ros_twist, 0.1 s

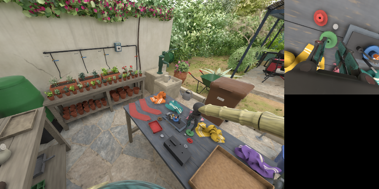R 827 48 82, 0 0 -100, 30 95 0, 36. Base. Camera 120 54 810, 65 51 -56, 62 -78 0

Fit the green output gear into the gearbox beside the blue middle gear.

twist: {linear: {x: -0.001, y: -0.030, z: -0.066}, angular: {x: 0.00, y: 0.00, z: 0.00}}
gripper: {position: 0.036}
cmd_vel: {linear: {x: 0.000, y: 0.000}, angular: {z: 0.00}}
